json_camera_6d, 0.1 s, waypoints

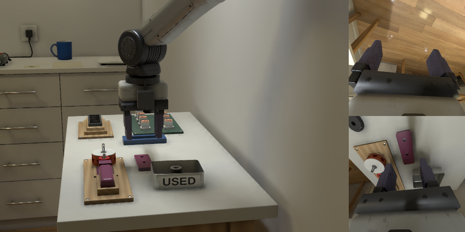R -64 31 992, 0 97 24, 98 -4 19, 50. L -496 -92 912, -1 97 24, -94 7 -32, 94. Camera 344, 1 -97 -24
{"right": {"position": [-0.064, 0.031, 0.992], "rotation": [-0.197, -0.238, 0.951, 0.980, -0.043, 0.192], "gripper": 0.050}, "left": {"position": [-0.496, -0.092, 0.912], "rotation": [0.330, 0.228, -0.916, -0.944, 0.074, -0.321], "gripper": 0.094}}

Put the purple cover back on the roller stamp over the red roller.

{"right": {"position": [-0.063, 0.045, 0.995], "rotation": [-0.197, -0.242, 0.950, 0.980, -0.044, 0.192], "gripper": 0.050}, "left": {"position": [-0.496, -0.093, 0.912], "rotation": [0.336, 0.228, -0.914, -0.942, 0.076, -0.327], "gripper": 0.094}}
